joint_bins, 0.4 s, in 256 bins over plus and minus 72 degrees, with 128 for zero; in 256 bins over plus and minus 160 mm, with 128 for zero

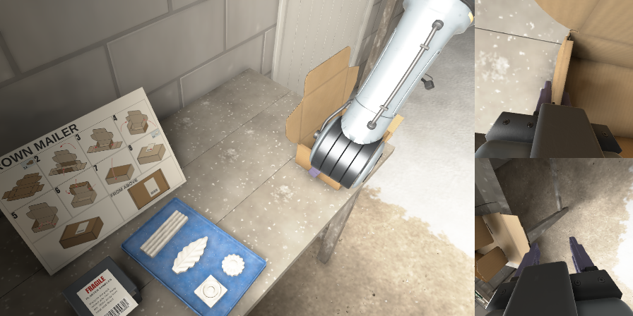R joints -13 46 -34 85 -42 -14 77, 206 -277 790, 1 42 -91, -1 -91 -42, 61. L joints 2 39 -81 97 22 -54 65, 214 164 801, 34 2 -94, 0 -100 -2, 14. Torso joints 646. Base. Camera -90 857 1630, 45 -50 -74, -72 -69 3

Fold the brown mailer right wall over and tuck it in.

126 129 130 140 124 129 135 169 128 128 128 128 128 128 128 25 128 128 128 128
